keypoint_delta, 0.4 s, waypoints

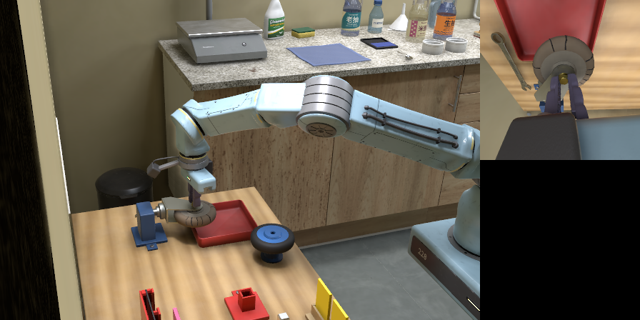R -98 693 1186, -1 100 0, 48 0 -88, 12. Base. Camera 795, 1 45 89, 100 -2 0

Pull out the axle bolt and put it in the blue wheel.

R497499496496500476505500525 B500500500
